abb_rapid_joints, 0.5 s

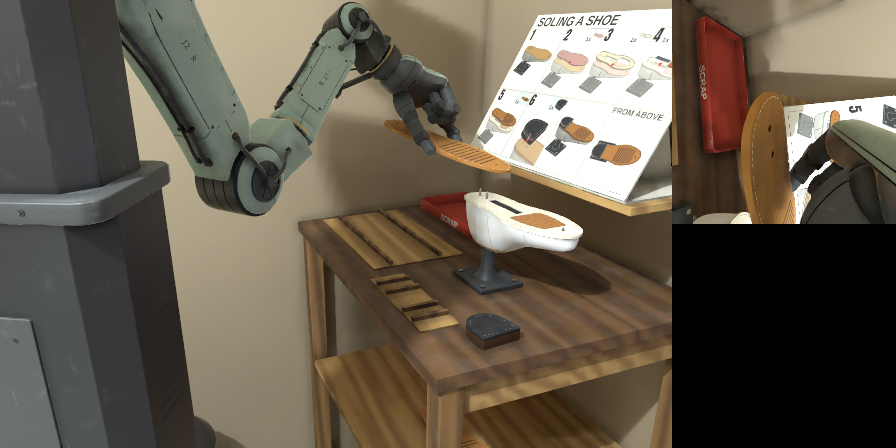R joints 25 21 110 -32 -91 -20, 539 -363 1033, -32 -50 -81, 86 -51 -2, 53, tips 20 7 149, 20 104 150, 8 54 76, -14 52 67. Torso joints 693. Camera -494 -342 1236, 93 16 -33, 16 -99 -3
MoveAbsJ [25.4,20.6,109.7,-31.7,-90.9,-19.6], vmax, fine, tool0;
g_MoveTo 52.9;
Set_thumb [20.0,7.2,148.6];
Set_index [20.2,103.9,150.1];
Set_middle [8.2,54.4,75.8];
Set_ring [-13.7,52.2,67.1];
Set_torso [693.1];

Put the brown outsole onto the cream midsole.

MoveAbsJ [29.3,20.3,101.6,-47.9,-92.5,-8.9], vmax, fine, tool0;
g_MoveTo 38.2;
Set_thumb [21.0,32.2,146.7];
Set_index [22.0,79.2,148.0];
Set_middle [8.2,54.5,75.8];
Set_ring [-13.7,52.3,67.1];
